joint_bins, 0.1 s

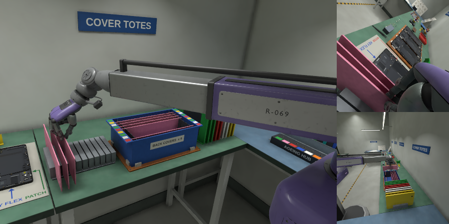R joints -26 85 300 33 -64 -75, 762 452 115, 12 0 -99, 1 100 0, 0, tips 15 41 121, 23 54 121, 6 54 122, -8 29 72, -17 31 63. Torso joints 691. Base. Camera -21 591 539, 74 -55 -38, -57 -82 9

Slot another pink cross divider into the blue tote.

128 133 127 127 124 131 0 128 128 128 128 128 128 128 128 128 128 128 127 128 128 128 128 128 128 128
